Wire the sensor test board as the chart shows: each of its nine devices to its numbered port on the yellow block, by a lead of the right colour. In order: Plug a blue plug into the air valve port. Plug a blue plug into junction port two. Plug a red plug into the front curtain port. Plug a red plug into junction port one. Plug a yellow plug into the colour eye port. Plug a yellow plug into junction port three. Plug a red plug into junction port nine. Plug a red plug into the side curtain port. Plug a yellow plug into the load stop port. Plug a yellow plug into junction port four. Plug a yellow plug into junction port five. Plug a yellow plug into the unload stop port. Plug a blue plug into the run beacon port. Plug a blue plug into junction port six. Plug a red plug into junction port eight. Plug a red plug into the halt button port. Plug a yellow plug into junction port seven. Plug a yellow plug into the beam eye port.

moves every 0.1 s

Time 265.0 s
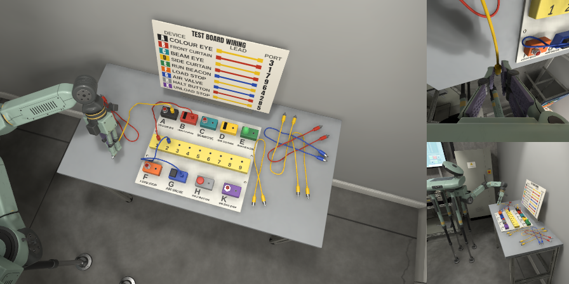C570 R413764344511588455589471465013e323723338

R539459504533496491500e506468490
R547468504536495491500e515489501
R554480505538495490500e526500509
R558491505539495491500e536503512
R559497505538495492500e548504512
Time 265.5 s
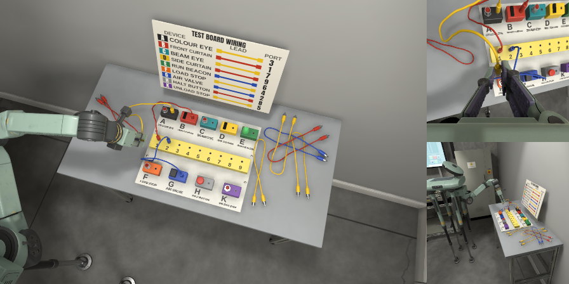C570 R442749346529592528589485457013e335715339

R560500505537495493500e556505511
R557508504533496494500e558503506
R550518502528496495500e556511504
R533527501520498496500e540517504
R517533500513499497500
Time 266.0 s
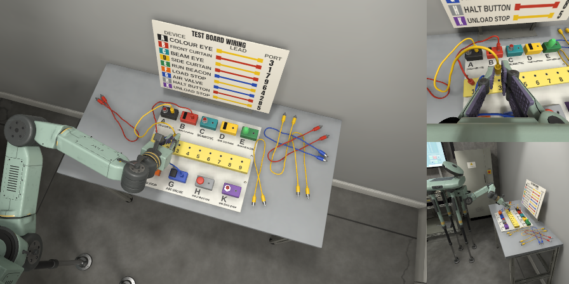C570 R467757347533563570591499459013e364719342

R505530500
R501523500501500500500
R500513500
hold
hold
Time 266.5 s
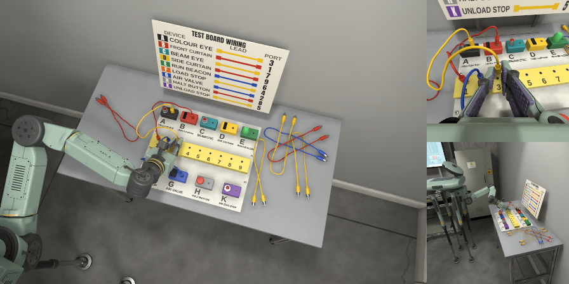C570 R468765347533561572591499459013e366723343

hold
R499506500502499501500
R499510499503499501500
R500511498
R500508499501500500500
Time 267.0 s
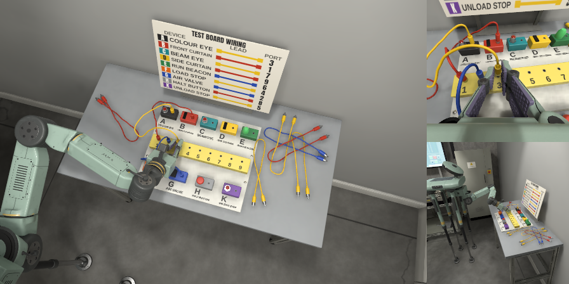C570 R468769347532559574592501460013e368724343

R500507500
R500506500
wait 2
R500503501
hold
R500504501
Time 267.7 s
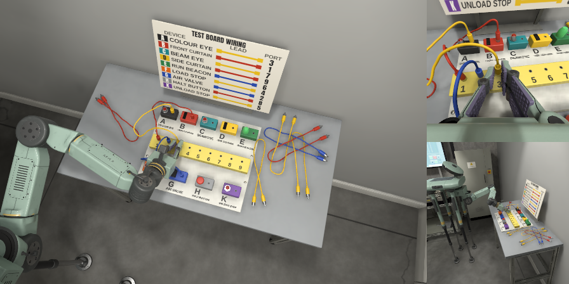C570 R468770347532558575592501460013e368725343

R500507501500500501500
R500510501501500502500
R500513501501500502500
R500514501
R500512501
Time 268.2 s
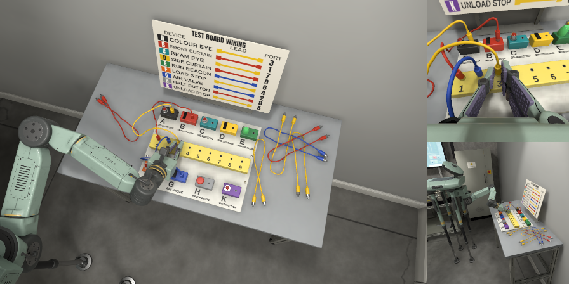C570 R468772347532555577592503460013e370725343

hold
R499507501
R499504501
R500502501
R500500501
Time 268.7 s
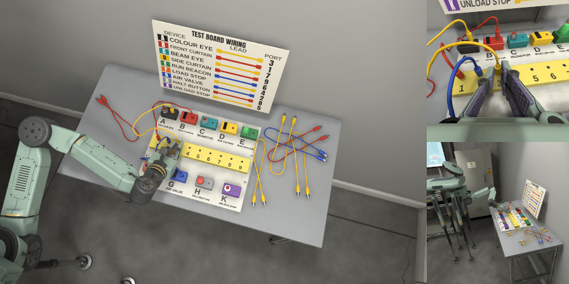C570 R468772347532557576591503460013e370725343

hold
hold
R499500501500500501510
R500500501500500501506
hold
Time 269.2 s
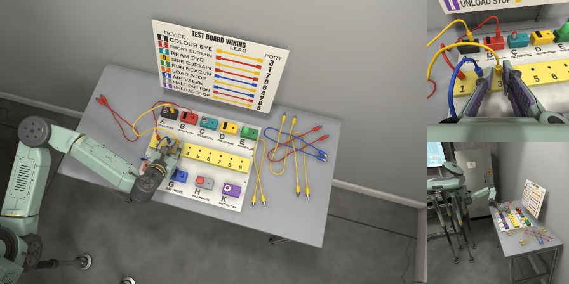C570 R468772347531557576591504460019e369725343

R500500500
R498497496
R495491489
R493481482
R491471478
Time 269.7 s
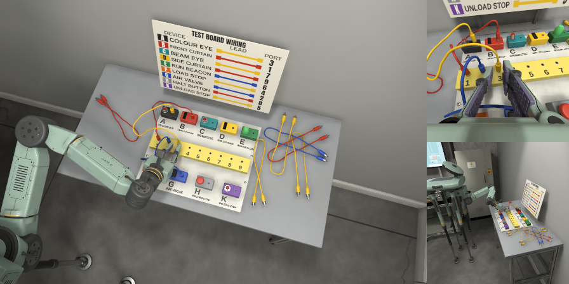C570 R465766341531557576591504459019e369723342

R492465480
R495463486500499500500
R497467491
R499475495
R500484498
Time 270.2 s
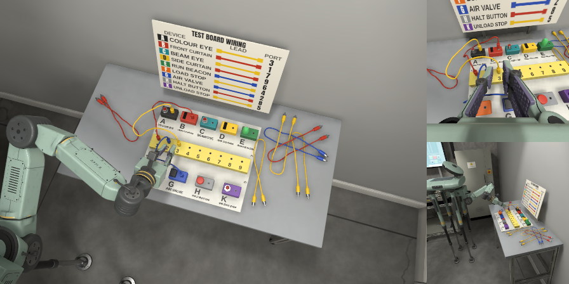C570 R463749335531557576592503460019e369714339

R500494500
hold
hold
hold
B500498500
B501492500
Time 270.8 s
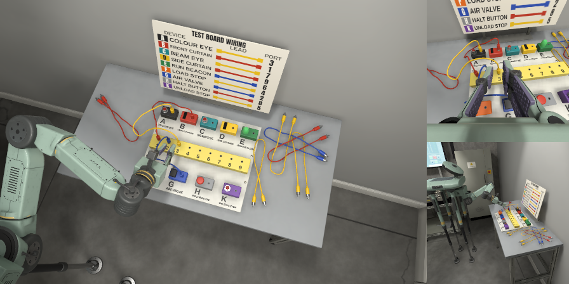C570 R463748335531557576592503460019e369713339

B503483500
B505475500
B505469500
B505466500
B506464500
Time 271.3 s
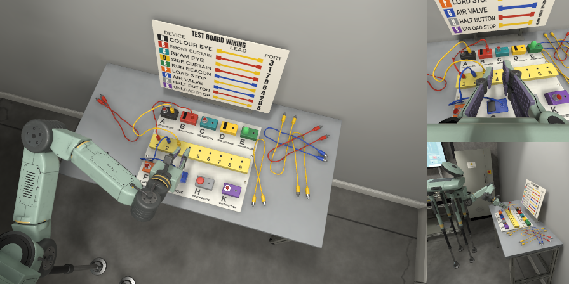C570 R477748331531557576592503460019e383713335

B506466500
B505470500
B504477500
B503485500
B501493500
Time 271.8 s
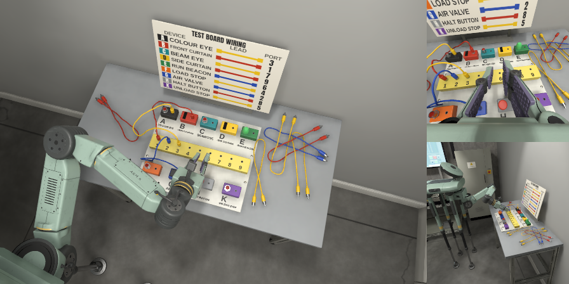C570 R491748327531557576592504460019e397713330

hold
hold
hold
R500500500
hold
hold
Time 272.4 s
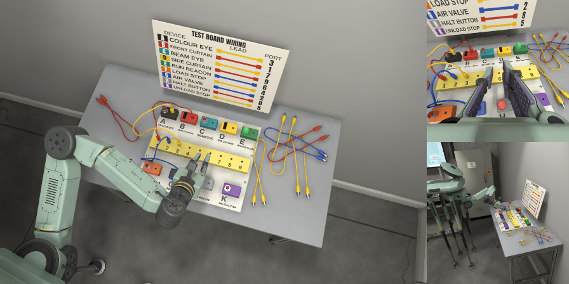C570 R491748327531557576592504460019e397713330

hold
R492500507500501503505
R482501515500502507500
R474501522500503511500
R468501527500505516500
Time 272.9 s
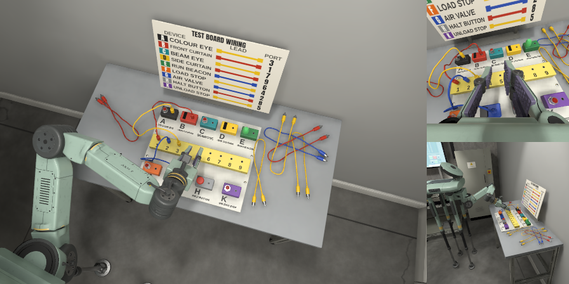C570 R483749334526561575589516457024e389713331

R460501533499507523500
R454501537497509529500
R452502540495512533500
R452502540494514535500
R454501537492516535500e478496494
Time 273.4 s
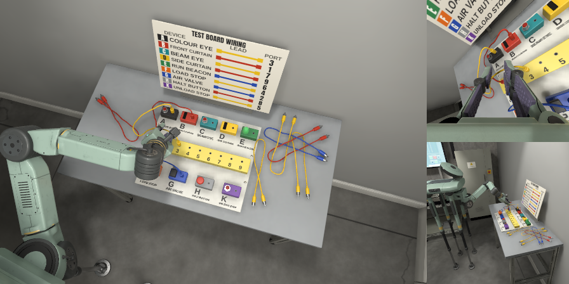C570 R458749355502574567555555437024e369709329

R454501537489517536500
R456503535487517534500
R458504534485518533500
R456505535483519532500
R457507535481519530500
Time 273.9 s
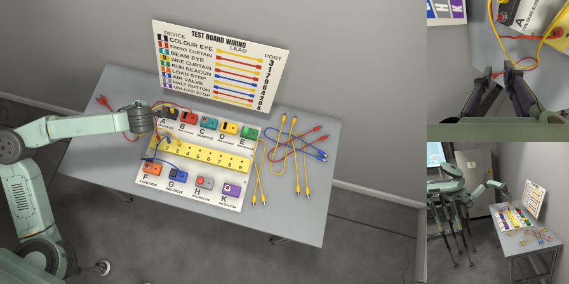C570 R433752375472583549493549413024e363707326

R457510535479519528500
R456512536477520527500
R454513537477519525500
R454515537477517522500
R456520532478515518500
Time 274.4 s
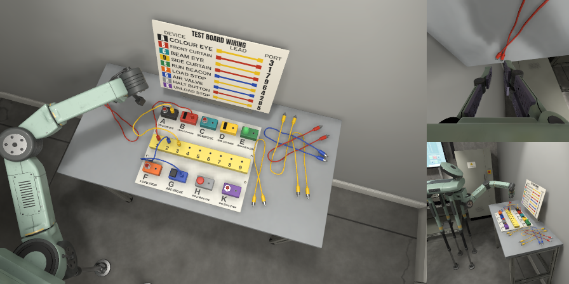C570 R408759395446580526451495413024e366710329

R460526525481513514500
R467529517485510510500
R477527509490507507500
R484524504495504504500
R489518502498502502500
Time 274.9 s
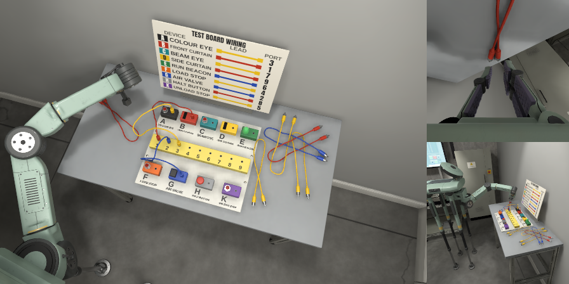C570 R394773402438576517442469425024e365718332

R494510500
hold
R501500500
hold
R499500501
R492501503e494504500
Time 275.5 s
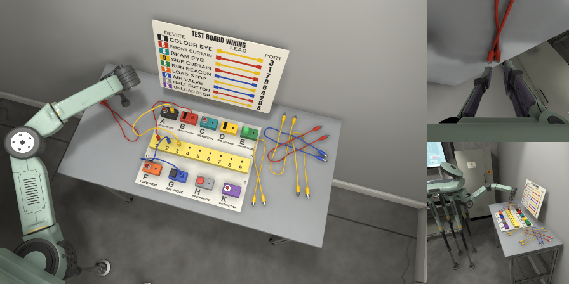C570 R392774402438576517442469425024e364719332

R484502506
R480506507
R482510506500500499500
R488514502
R494516498
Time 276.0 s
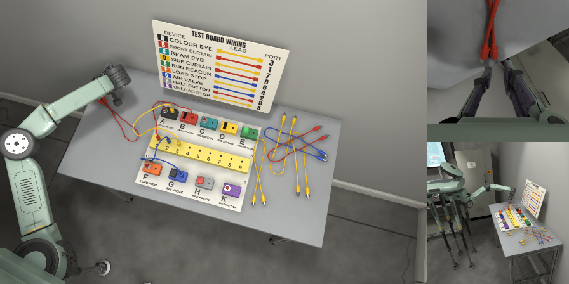C570 R384780405438577517441469425024e358721331

R499512497
R500506497
hold
R500501498
R498501493
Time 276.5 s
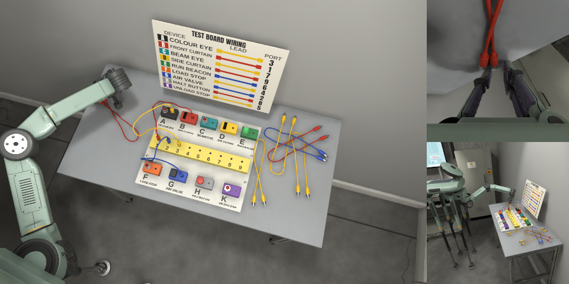C570 R384782403438577517441470425024e357723331

R494500487
R492500484
R493499485
R496494492
R498488499
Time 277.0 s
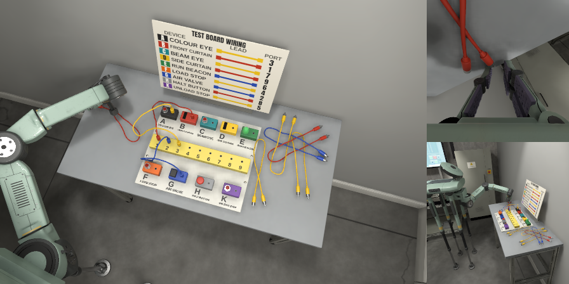C570 R380780397438577517441470425024e351720328

R507483501
R517481501
R522488502
R520497501
R511501501
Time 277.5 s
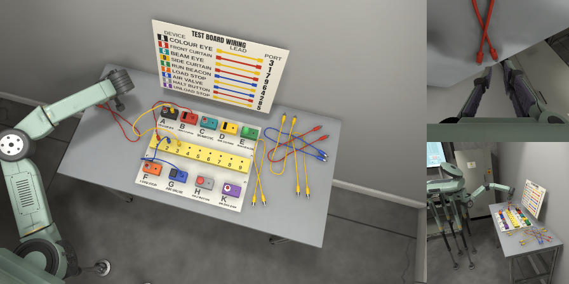C570 R389774397438577517441469425024e357717330

hold
hold
R500500500
R499500500500498500500
R493501502500488501500
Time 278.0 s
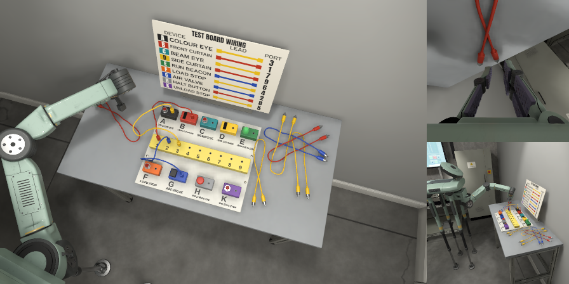C570 R389774398437577514444469423024e358718330

R487502504500480501500
R485507506500486500500
R485510505
R489513501
R495515497
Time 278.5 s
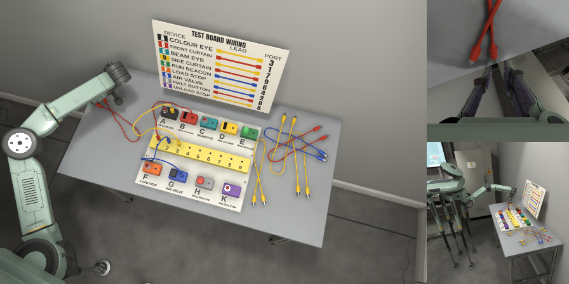C570 R382780399436577504458469415024e360722332

R499512497
R501506498
R502502498e503494499
R502501498e504491498
R500500494
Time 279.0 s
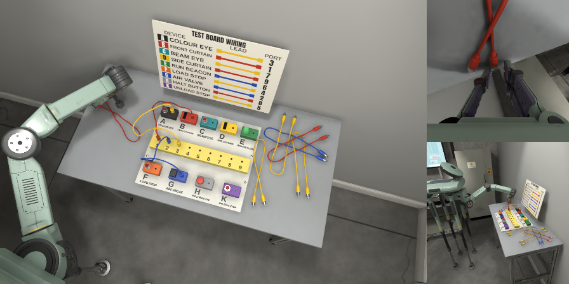C570 R382782398436576504458469415024e360721332

R497500489
R497499487
R499498488
R498494493500499500500
R499489499
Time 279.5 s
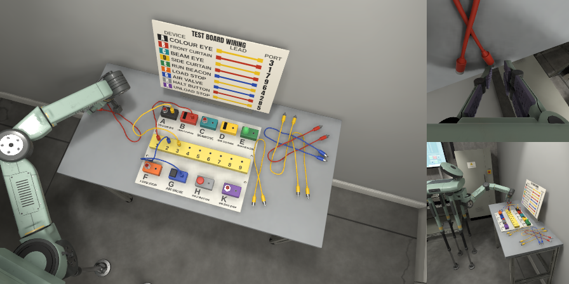C570 R381780393436576504458469414024e356718329

R507483503
R516481505
R520488505
R519496505
R511501503
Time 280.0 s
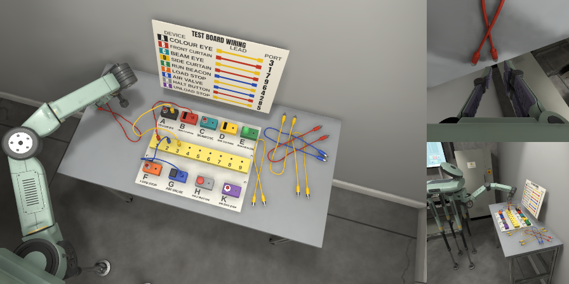C570 R389774395436577503459469414024e363717331

hold
hold
hold
hold
R502506500500496500500
R504511500500492500500
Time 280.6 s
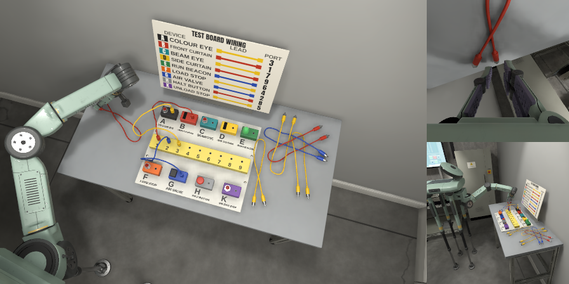C570 R390776395436576501462469413024e364718332

R503515499500492500500
R501515498500494500500e505506503
R500513497500496500500e504500501
R500510497e502498500
R499506498e500498499
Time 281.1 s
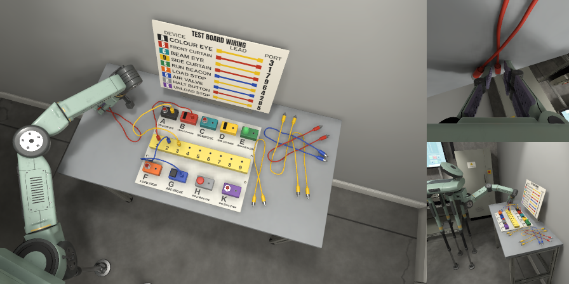C570 R390783394435576496470469410024e368721333

hold
hold
R500502500499500500496
hold
hold
hold
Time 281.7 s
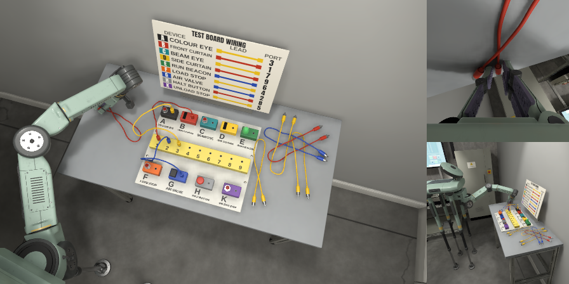C570 R391783394435576496470469410020e368720333

R499501499500500500488
hold
hold
hold
hold
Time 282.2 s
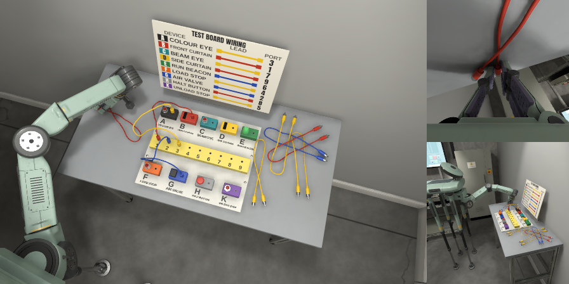C570 R390783394435576496470469410013e368720333

R500500500500500500495
hold
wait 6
R501490503500500499500
R502479505502499498500
R503472503509496494500
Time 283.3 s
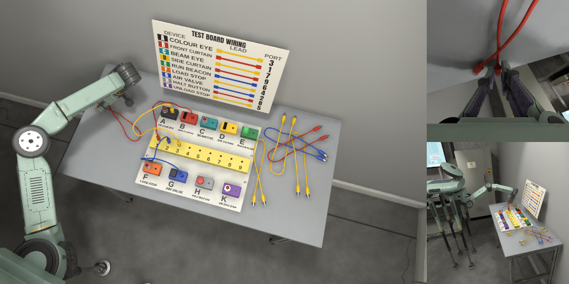C570 R391778395437577496470471409013e368718332

R503469501517492488500
R503466500522488482500
R504467499524485478500e456482477
R505469498524484474500e448499479
R504470498523482472500e446512480
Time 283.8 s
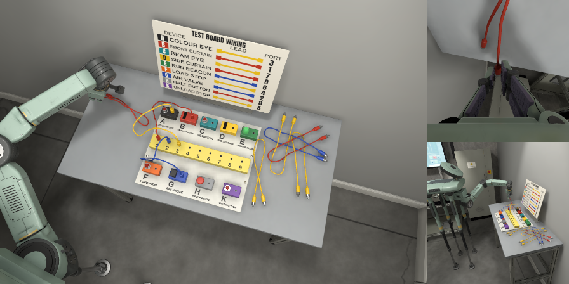C570 R393761395465592519490517402013e348709322

R502472499520482471500e452514479
R503473498518482469500e454523481
R504472497515482467500e457529482
R504472497512483466500
R505471497509483465500
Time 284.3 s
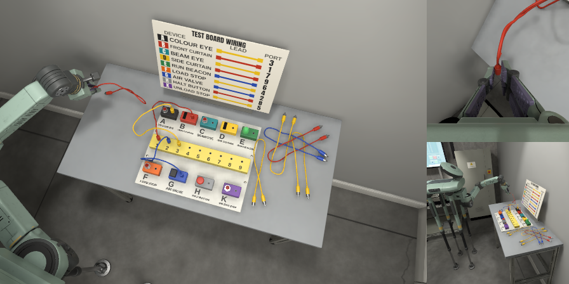C570 R395745393509589544541537417013e324720312

R505469495507484463500
R506466493505487463500
R506461491503488464500
R507456489502492473500
R508453488503497482500
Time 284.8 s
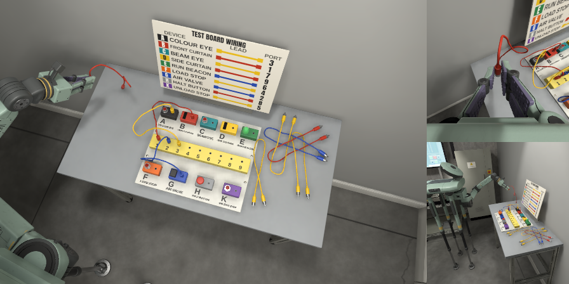C570 R398724389548566558574505433013e312733303

R507455488504499490500
R505460490504500495500
R505465493504500497500
R504470495504500497500
R502473496503500497500
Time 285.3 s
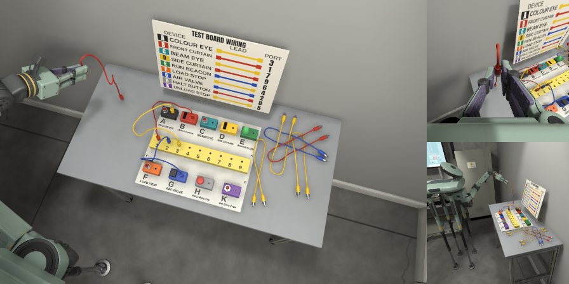C570 R401703384554556563575500434013e313726302

R501476497503500497500
R501476498503500498500
R501477499503500498500
R501478500502500498500
R501479500502500498500
